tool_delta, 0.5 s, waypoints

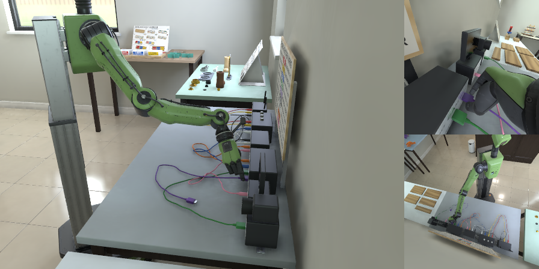R 146 607 1001, 39 92 -2, -7 1 -100, 10, tips 14 31 124, 15 67 126, 6 45 63, -10 43 56. Base. Camera 663, 0 41 91, 100 0 0

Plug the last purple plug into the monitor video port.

R459507416477503498507t501493501i500502500m500498511r500497510 B500500499
